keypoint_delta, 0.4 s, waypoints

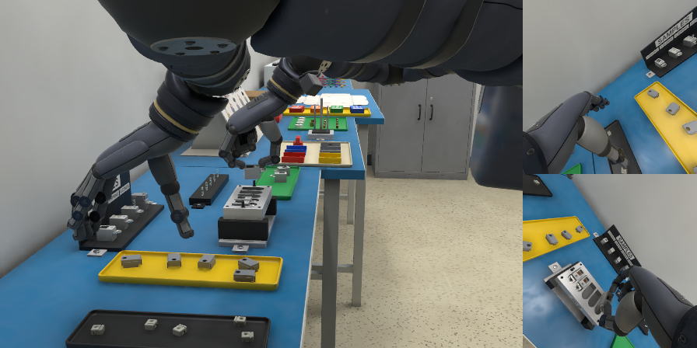R -20 228 901, 0 99 17, -99 2 -11, 13, tips 18 27 107, 18 64 108, 6 45 63, -10 43 56, -22 41 51. L -150 222 598, 0 100 0, 99 0 -13, 96, tips 15 12 123, 21 -106 124, 4 -106 125, -13 -107 122, -28 -104 102. Base. Camera 331, 0 26 97, 100 1 0

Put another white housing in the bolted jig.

R487519466497498501522497513t500508496i501490496m500500500r500500500l501499500 L500500500 B500500500
